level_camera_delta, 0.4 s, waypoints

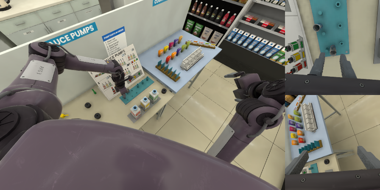R 411 388 260, 20 77 61, 44 49 -75, 110. L -155 715 423, 0 100 0, 51 0 -86, 33. Base. Camera 1580, 0 87 50, 100 0 0

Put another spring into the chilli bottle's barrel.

R500500500 L501525499501500500500
